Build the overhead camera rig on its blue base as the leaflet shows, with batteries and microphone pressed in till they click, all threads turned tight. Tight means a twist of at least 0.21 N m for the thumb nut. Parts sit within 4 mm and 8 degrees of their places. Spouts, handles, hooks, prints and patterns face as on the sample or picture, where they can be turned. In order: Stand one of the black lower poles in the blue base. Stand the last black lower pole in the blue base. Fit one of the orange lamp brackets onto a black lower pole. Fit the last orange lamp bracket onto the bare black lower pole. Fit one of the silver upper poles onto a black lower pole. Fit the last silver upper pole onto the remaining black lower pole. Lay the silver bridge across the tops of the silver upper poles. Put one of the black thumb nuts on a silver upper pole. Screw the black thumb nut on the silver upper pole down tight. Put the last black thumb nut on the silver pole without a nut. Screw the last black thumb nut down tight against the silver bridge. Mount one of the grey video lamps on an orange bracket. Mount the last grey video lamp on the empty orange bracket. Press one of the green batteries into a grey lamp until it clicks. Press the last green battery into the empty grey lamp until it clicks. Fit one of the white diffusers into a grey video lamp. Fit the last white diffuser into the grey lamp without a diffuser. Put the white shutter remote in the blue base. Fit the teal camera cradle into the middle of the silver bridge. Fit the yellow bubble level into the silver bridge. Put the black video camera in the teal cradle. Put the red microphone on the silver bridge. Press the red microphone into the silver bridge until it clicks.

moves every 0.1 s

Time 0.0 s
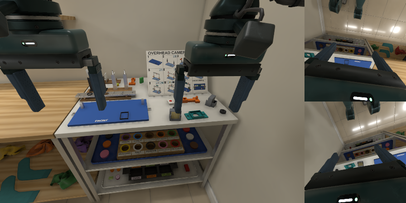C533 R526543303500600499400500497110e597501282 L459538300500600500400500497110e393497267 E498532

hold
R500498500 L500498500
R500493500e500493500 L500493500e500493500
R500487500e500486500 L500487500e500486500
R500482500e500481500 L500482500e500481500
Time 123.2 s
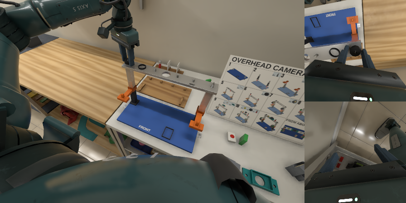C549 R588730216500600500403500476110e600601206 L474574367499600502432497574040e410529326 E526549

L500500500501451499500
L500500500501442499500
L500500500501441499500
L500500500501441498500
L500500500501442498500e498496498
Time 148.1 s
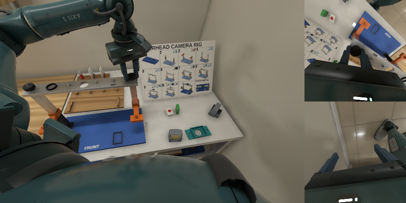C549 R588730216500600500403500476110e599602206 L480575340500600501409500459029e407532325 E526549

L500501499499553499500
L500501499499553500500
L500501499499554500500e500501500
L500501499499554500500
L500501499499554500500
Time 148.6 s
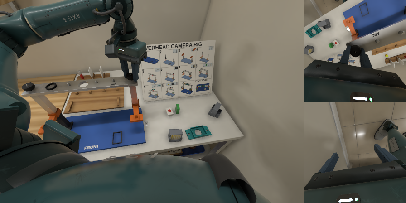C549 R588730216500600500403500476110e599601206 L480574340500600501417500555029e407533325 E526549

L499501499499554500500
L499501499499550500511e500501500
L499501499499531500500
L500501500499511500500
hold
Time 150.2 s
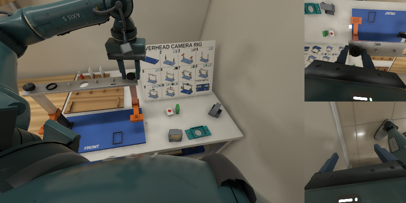C549 R588730216500600500403500476110e599601206 L480574340500600500400500493040e407533325 E526549

L500500500500441500500e499496499
L500500500500442500500
L500500500500442500500
L500501500500441500500
L500500500500441500500e500495499
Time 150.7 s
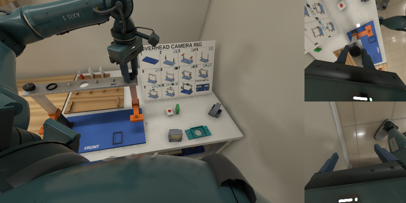C549 R588730216500600500403500476110e599602206 L480574341500600500462500407040e407532325 E526549

L500500500500441500500
L500500500500441500500
L500500500500442500500
L500500500500442500500e500495499
L501500500500441500500
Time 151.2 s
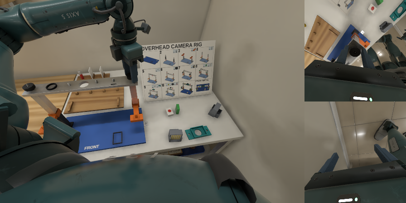C549 R588730215500600500403500476110e599601206 L480574340500600500566500425040e407530324 E526549

L501500500500441500500
L500500500500442500500
L500500500500442500500
L500500500500441500500e500495499
L500500500499441500500
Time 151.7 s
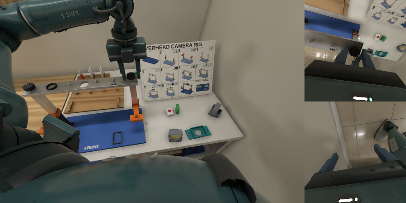C549 R588730216500600500403500476110e599601206 L480574341500600500596500526040e407528324 E526549

L500499500499442500500
L500500500500442500500
L500500500500441500500e500496499
L500500500500445500460
L500500500500466500500
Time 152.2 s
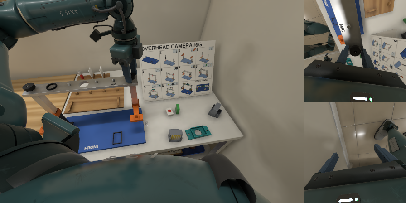C549 R588730216500600500403500476110e599602206 L480574341501600500521500598033e407527323 E526549

hold
hold
L500500500500500500500
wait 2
L500500500500525500500
L500500500500549500500
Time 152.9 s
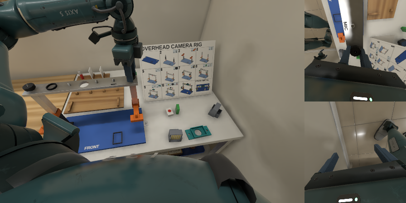C549 R588730216500600500403500476110e599602206 L480574341501600500526500597029e407527324 E526549

L500500500500557500500e500500500
L500500500500558500500
L500500500500559500500
L500500500500559500500
L500500500501558499500
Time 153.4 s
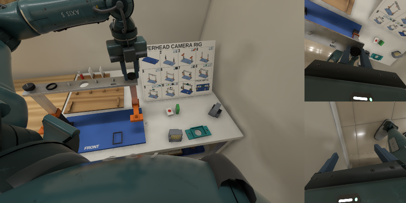C549 R588730216500600500403500476110e599601206 L480574341500600500598500521029e407529324 E526549

L500500500501558499500e498501499
L500500500500559500500
L500500500500559500500
L500500500500559499500
L500500500500558499500e498501499
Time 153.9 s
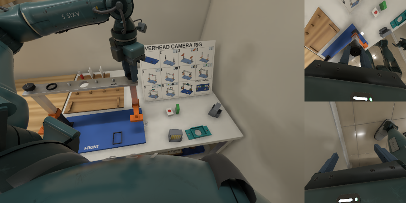C549 R588730216500600500403500476110e599602206 L480574340500600500571500429029e407530324 E526549

L501500500500558499500
L501500500500559499500
L501500500500559500500
L501500500500558500500
L501500499500558499500e498501499
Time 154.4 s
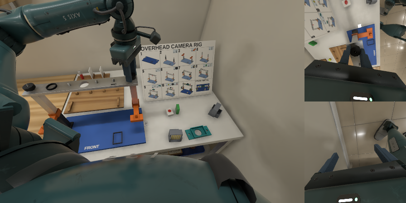C549 R588730216500600500403500476110e599602206 L480574341500600500458500409029e407532325 E526549

L500500499499559499500
L500500500499559500500
L500500500499559500500
L500500499500558500500e500501500
L500500499500558500500
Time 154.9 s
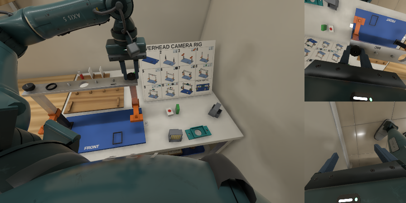C549 R588730215500600500403500476110e599601206 L480574340500600501400500497029e407533325 E526549

L500500500499559500500
L500500500499559500500
L500500499500558500500e500500500
L499500499500554500511
L499500500500534500500
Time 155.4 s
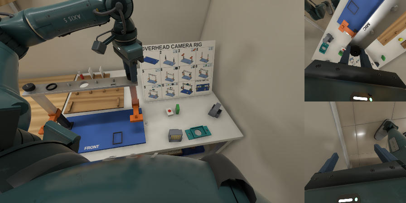C549 R588730216500600500403500476110e599602206 L480574340501600500450500587030e407534325 E526549

L500500500500512500500
L500500500
hold
hold
L500499500499476500500
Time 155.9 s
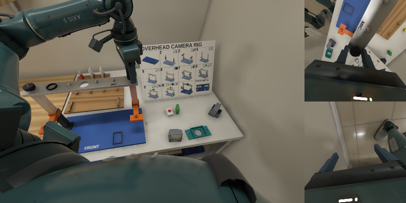C549 R588730216500600500403500476110e599602206 L480574340501600500456500590040e407534325 E526549

L500499500499451500500
L500499501500442500500e500494499
L500499500500442500500
L500500500500442500500
L500500500500441500500
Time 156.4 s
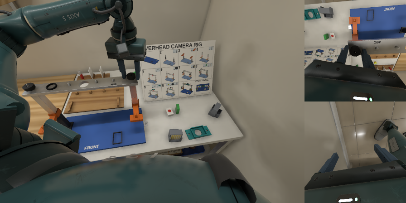C549 R588730216500600500403500476110e599601206 L480574341500600500400500503040e407533325 E526549

L500500500500441500500
L501500500500442500500
L501500500499442500500e499494499
L500500500499441500500
L499500500500441500500
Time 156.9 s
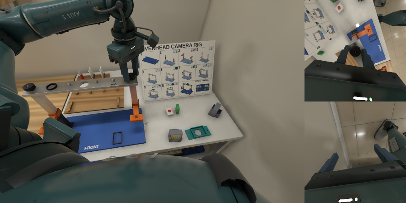C549 R588730216500600500403500476110e599602206 L480574341500600500444500417040e407531325 E526549

L500500500500442500500
L500500500500442500500
L500500500500442500500
L500500500500441500500e500495499
L500500500500441500500
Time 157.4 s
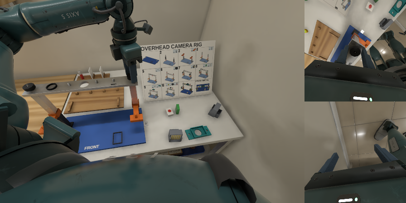C549 R588730216500600500403500476110e599602206 L480574341500600500549500413040e407530324 E526549

L500500500500442500500
L500500500499442500500
L500500500499441500500e500495499
L500500500500441500500
L500500500500442500500
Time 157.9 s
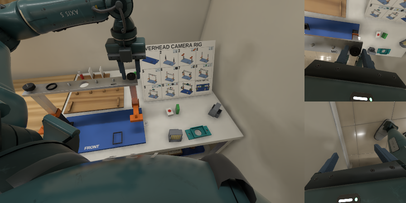C549 R588730216500600500403500476110e599602206 L480574341501600500599499516040e407528324 E526549

L500500500500442500500
L500500500499442500500
L500500500499442500500e500495499
L500500500500441500500
L501500500500445501460
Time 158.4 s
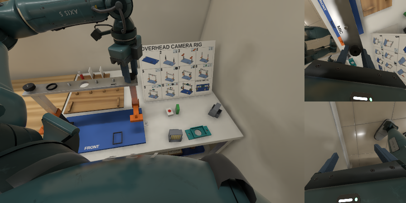C549 R588730216500600500403500476110e599602206 L480574341501600500531500595039e406527323 E526549

L500500500499466500500
L500500500500488500500
hold
hold
hold
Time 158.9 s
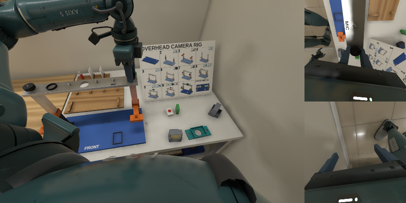C549 R588731216500600500403500476110e599602206 L480574341500600500511500599029e407527324 E526549

L500500500500525500500
L500500500500550500500
L500500500500558500500e500500500
L500500500500558500500
L500500500500558500500
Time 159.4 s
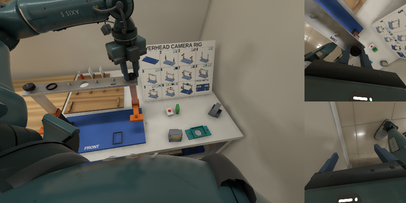C549 R588730216500600500403500476110e599602206 L480574341500600500586500552029e407528324 E526549

L500500500500559500500
L500500500500559499500
L500500500500559499500e498501499
L500500500501558499500
L500500500500558499500
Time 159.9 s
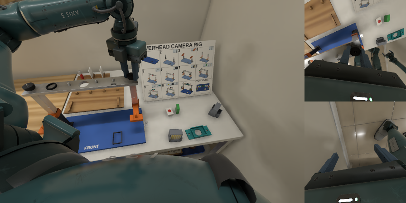C549 R588730216500600500403500476110e599601206 L480574340500600500584500447029e407529324 E526549

L500500500500559499500
L501500500500559499500e500500500
L501500500500558499500
L501500500500558499500
L501500500500559499500
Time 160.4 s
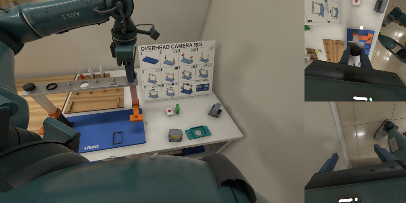C549 R588730216500600500403500476110e599601206 L480574341500600500490500401029e407531324 E526549

L501500500500559499500
L500500500500559500500e500501500
L500500499500559500500
L500500499500558500500
L500500500500558500500
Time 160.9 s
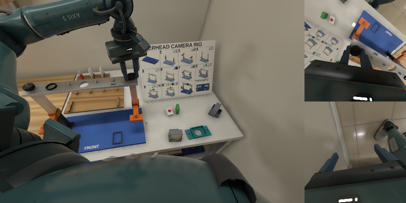C549 R588730215500600500403500476110e599601206 L480574341500600500406500465029e407532325 E526549

L500500500499559500500e500499500
L500500500499559500500
L500500499500559500500
L500500499500558500500
L500500500500558500500
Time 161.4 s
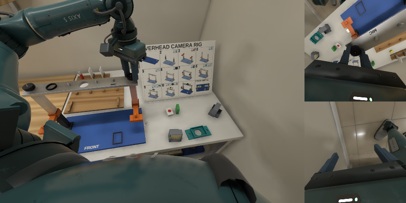C549 R588730216500600500403500476110e599601206 L480574341500600500427500568029e407533325 E526549

L499500500500555500511
L499500500500534500500
L500500500500512500500
hold
hold
hold
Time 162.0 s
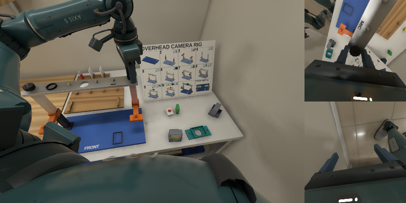C549 R588730216500600500403500476110e599602206 L480574341500600500461500592040e407535325 E526549

L500499500500475500500e499495499
L501499500500451500500
L500499500500442500500
L500500500500441500500
L500500500500441500500e499496499
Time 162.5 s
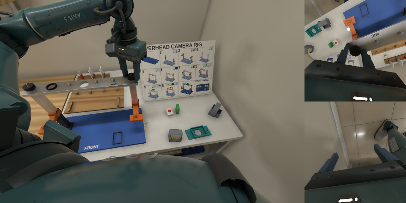C549 R588730216500600500403500476110e599602206 L480574341500600500406500535040e407533325 E526549

L500500500500442500500
L500500500500442500500
L500500500499441499500
L500500500499441499500e500496499
L500500500500442500500
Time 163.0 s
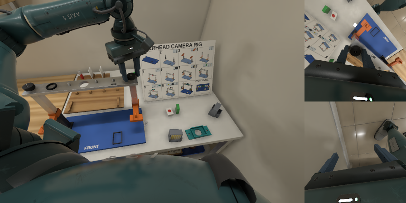C549 R588730216500600500403500476110e599601206 L480574341501600500420500440040e407532325 E526549

L500500500500442500500
L500500500500441500500
L500500500500441500500e500495499
L500500499500442500500
L500500499499442500500
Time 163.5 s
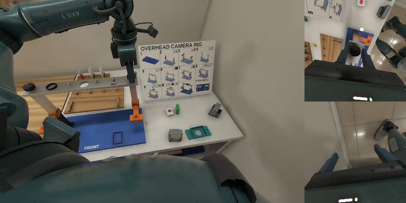C549 R588730216500600500403500476110e599601206 L480574341501600500528500404040e407530324 E526549

L500500500499441500500
L500500501500441500500
L500500500500442500500e500495499
L500500500500442500500
L500500500500441500500
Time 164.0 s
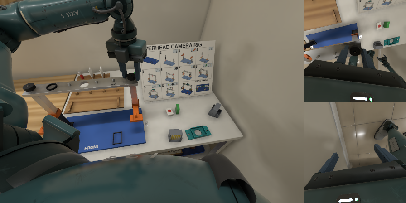C549 R588731216500600500403500476110e599602206 L480574341501600500598499482040e407529324 E526549

L500500500499441500500
L500500500499441500500
L500500500500442501500e500494499
L500500500500442501500
L501500500500441500500
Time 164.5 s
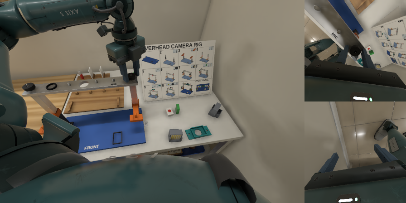C549 R588730216500600500403500476110e599601206 L480574341500600500559500580040e407527324 E526549

L500500500499445500460
L500500500499466500500
hold
hold
hold
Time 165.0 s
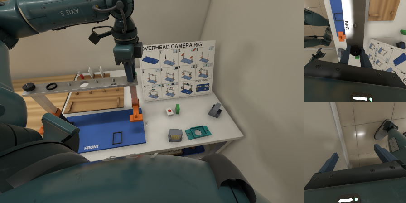C549 R588730216500600500403500476110e599601206 L480574341500600499511501599029e407527324 E526549

hold
hold
hold
L500500499
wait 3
L500500500500524500500
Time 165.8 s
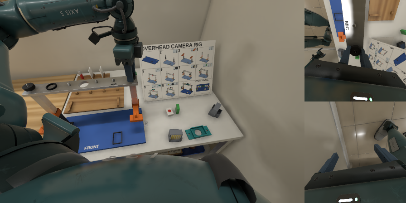C549 R588730216500600500403500476110e599601206 L480574340500600500511500599029e407527324 E526549

L500500500500549500500e500500500
L500500500500558499500
L500500500501558499500
L501500500501558499500
L501500500500559499500e499501500
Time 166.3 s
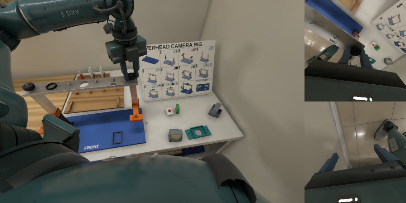C549 R588730216500600500403500476110e600601206 L480574340500600500585500552029e407528324 E526549

L501500500500559499500
L501500500500558499500
L501500500500558499500
L501500500500559499500
L501500500500559499500e498501499
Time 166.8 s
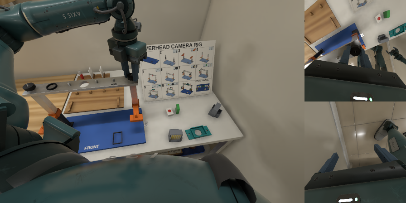C549 R588730216500600500403500476110e599602206 L480574341499600500578501438029e407530325 E526549

L501500500500559499500
L501500500499558499500
L501500500499558499500
L501500499499559499500e500501500
L501500499499559499500
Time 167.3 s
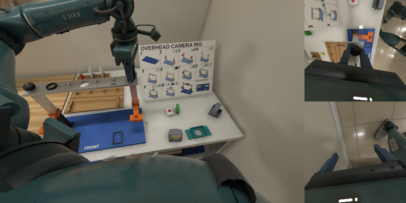C549 R588730216500600500403500476110e600601206 L480574341500600501479501402029e407531325 E526549

L501500499499559499500
L501500499499559499500
L501500499499558500500e499501500
L501500499499558500500
L501500499499559500500
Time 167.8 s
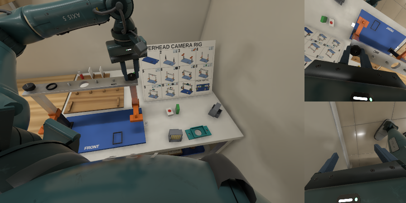C549 R588730216500600500403500476110e599601206 L480574341500600501403501475029e407532325 E526549

L500500499499559500500
L500500499499558500500e500500500
L500500499500558500500
L500500499500559500500
L500500499500555500511
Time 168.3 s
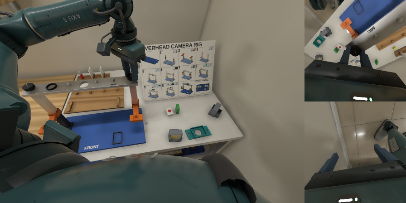C549 R588730215500600500403500476110e599601206 L481574340501600500434500575029e407534325 E526549

L500500500500534500500
L500500500
hold
L500500500500500500500
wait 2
L500500500500475500500
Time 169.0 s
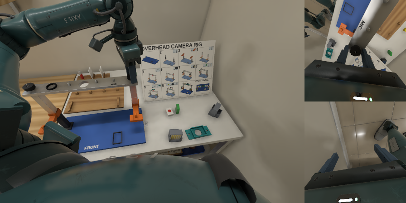C549 R588730216500600500403500476110e599601206 L481574340501600500460500592040e407534325 E526549

L500500501500451500500e499495499
L500500501499443500500
L499500500499442500500
L500500500500441500500
L500500500500441500500
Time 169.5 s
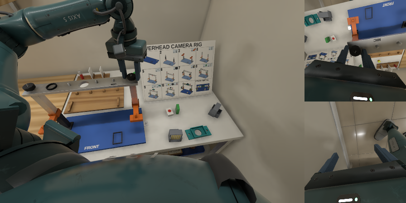C549 R588730216500600500403500476110e599602206 L480574341501600500401501513040e407533325 E526549

L500500500500442500500e499496499
L500500500499442500500
L500500500499441500500
L500500500500441500500
L500500499500442500500e500496499
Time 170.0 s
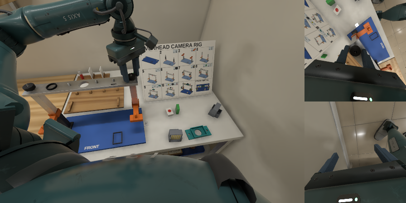C549 R588730216500600500403500476110e599602206 L480574341500600500444500417040e407532325 E526549

L500500499500442500500
L500500500500442500500
L500500500500441500500
L500500500499441500500e500494499
L500500500499442500500
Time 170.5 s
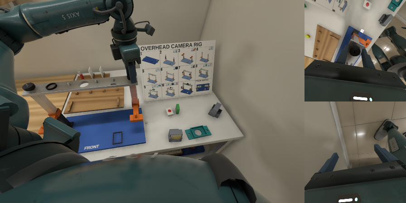C549 R588730216500600500403500476110e599601206 L480574340500600500549499413040e407530324 E526549

L500500501500442500500
L500500500500442500500
L500500500500441500500
L500500500500441500500
L500500500500442501500e499494499
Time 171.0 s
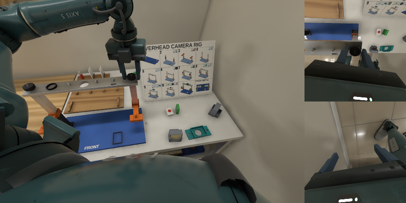C549 R588730216500600500403500476110e599601206 L480574341501600500600499505040e407530324 E526549

L500500500499442500500
L501500500499442500500
L500500500500441500500
L500500500500441500500
L500500500500446500460e500495499
